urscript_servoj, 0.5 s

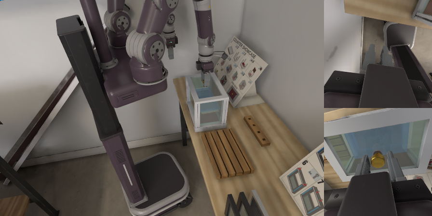R joints -21 36 29 102 -2 12 -140, 384 -68 230, 0 -1 -100, 30 95 -1, 40. L joints 10 15 47 107 -1 11 -27, 341 240 263, 0 0 -100, -31 -95 0, 16. Torso joints 865. Base. Camera -127 -812 813, 25 73 -64, 90 -41 -12
servoj([-0.3605, 0.6272, 0.5123, 1.7851, -0.0290, 0.2175, -2.4462]) # right
rq_move(146) # right
servoj([0.1764, 0.2648, 0.8151, 1.8658, -0.0247, 0.1972, -0.4663]) # left
rq_move(212) # left
set_torso([0.865])
set_base([0.000, 0.000, 0.0000])

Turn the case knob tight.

servoj([-0.3612, 0.6289, 0.5088, 1.7855, -0.0259, 0.2197, -2.7648]) # right
set_base([0.000, 0.000, -0.0006])
